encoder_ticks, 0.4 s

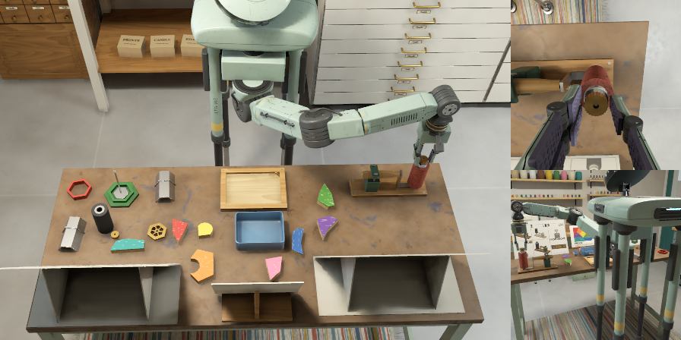R joints -31 117 -89 70 -65 100 101, 435 545 164, 0 0 -100, -3 100 0, 34. Torso joints 594. Base. Camera 1614 49 1551, -62 -2 -78, -4 100 1
1697,3376,1034,2844,1309,3182,3200,34,594,0,0,2048

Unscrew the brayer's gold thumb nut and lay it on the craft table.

1699,3372,1037,2845,1306,3182,3428,18,596,0,0,2048
